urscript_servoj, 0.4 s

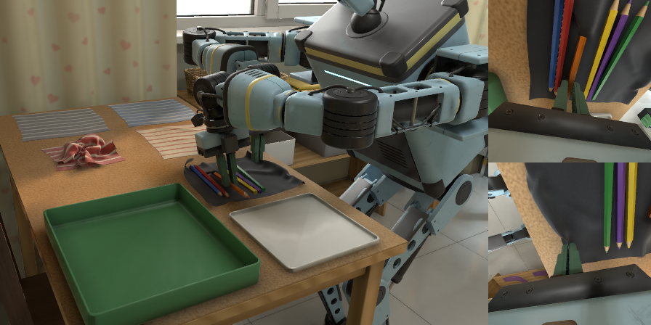R joints 124 36 -96 133 86 -85 9, 361 -111 17, 0 2 -100, 100 -2 0, 2. L joints 123 5 -91 78 93 -99 -20, 507 -7 28, -13 15 -98, -99 7 14, 10. Torso joints 280. Base. Camera 1028 847 506, -50 -77 -40, -85 53 5
servoj([2.1701, 0.6236, -1.6692, 2.3252, 1.4933, -1.4852, 0.1503]) # right
rq_move(250) # right
servoj([2.1444, 0.0802, -1.5912, 1.3674, 1.6226, -1.7210, -0.3541]) # left
rq_move(233) # left
set_torso([0.280])
set_base([0.000, 0.000, 0.0000])

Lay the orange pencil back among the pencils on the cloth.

rq_move(243) # right
servoj([2.1576, 0.1122, -1.6090, 1.3958, 1.6380, -1.7075, -0.3590]) # left
rq_move(238) # left
